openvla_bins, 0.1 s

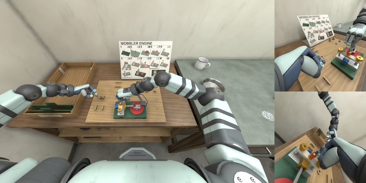R -99 58 540, -33 58 74, -94 -19 -27, 0, tips 18 37 68, 14 43 105, 5 37 63, -9 34 56. L -248 26 550, 67 62 40, -35 74 -57, 0, tips 17 -37 68, 15 -40 104, 6 -37 62, -8 -34 56. Base. Head 0 53. Camera 595, 0 -61 -80

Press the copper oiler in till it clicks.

129 130 130 128 128 128 0 128 128 128 128 128 128 128 128 128 128 128 128 128 128 128 128 128 128 0 128 128 128 128 128 128 128 128 128 128 128 128 128 128 128 128 128
